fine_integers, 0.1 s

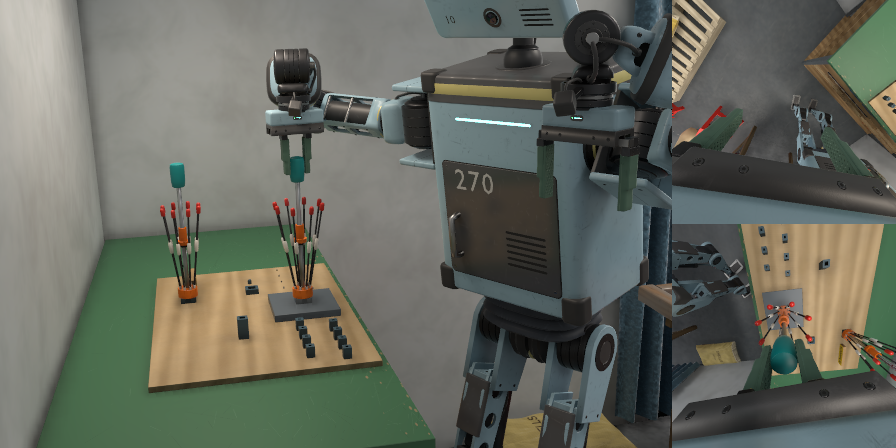R 261 -380 321, 0 0 -100, 92 -39 0, 31. L 322 334 377, 0 0 -100, 0 -100 0, 110. Base. Camera 1262 924 625, -62 -74 -25, -76 65 -4
26061,-38026,32147,26140,17366,2,3086,32217,33368,37731,31412,5,20,11000,0,0,0

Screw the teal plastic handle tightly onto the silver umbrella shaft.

26046,-38031,32052,26534,16746,-1,2696,32217,33345,37743,31411,4,23,11000,-2,1,1
